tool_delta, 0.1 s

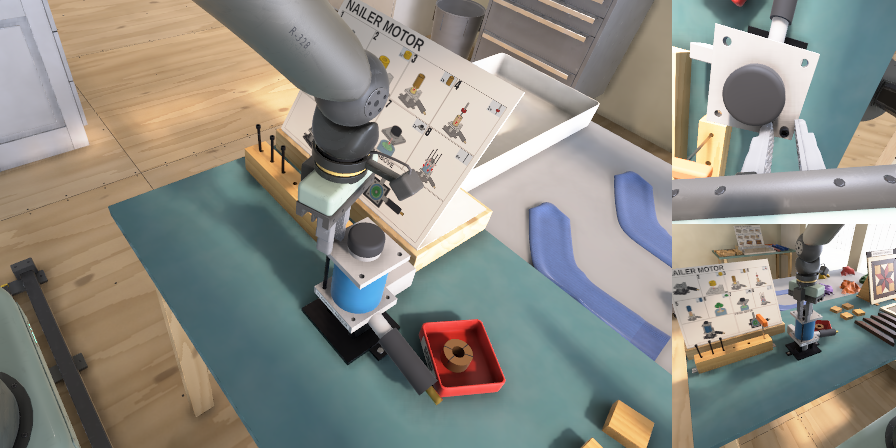R 37 467 438, -1 100 0, -52 -1 -85, 22. Camera 1474, 7 71 70, 100 -9 0

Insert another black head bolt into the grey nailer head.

R500500496500500500500
